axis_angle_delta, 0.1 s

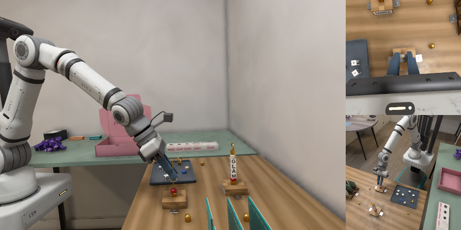R 690 -58 91, 52 8 -85, 15 -99 0, 15. Camera 802 -620 329, -18 98 -11, 98 17 -6

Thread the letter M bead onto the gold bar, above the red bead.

position: -0.1 0.0 -2.1; rotation: -0.46 -0.88 -0.12 0.1; gripper: 0.0
